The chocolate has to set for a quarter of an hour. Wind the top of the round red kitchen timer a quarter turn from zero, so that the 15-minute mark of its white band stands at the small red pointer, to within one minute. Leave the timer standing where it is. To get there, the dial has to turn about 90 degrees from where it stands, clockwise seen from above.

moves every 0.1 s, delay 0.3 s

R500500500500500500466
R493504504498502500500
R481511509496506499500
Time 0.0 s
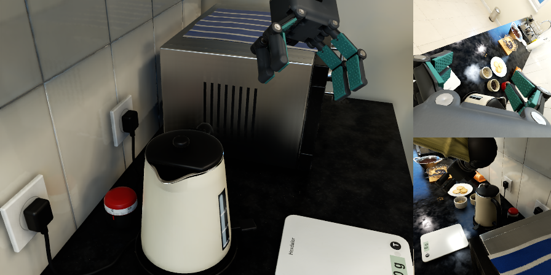C531 R535549366502559419409468474112e635473363

R469515516494509498500
R461516520493511498500
R459513524493512498500e458503518
R459510527494512498500e460505518
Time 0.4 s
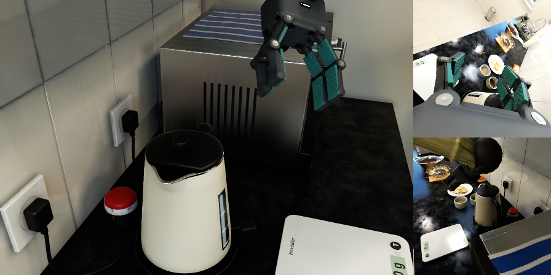C531 R529552369498556417407468481078e630473365

R459507528495512497500e464505519
R459504530496513497500e465508513
R460503531497513496500e462517495
R460502531499513496500e463519493
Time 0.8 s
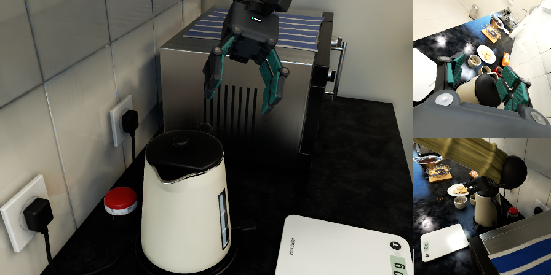C531 R511558380485548413404471500078e613474374

R460504530501512495500e469515501
R461506533503512493500
R464512530506512492500
R466518523509512491500
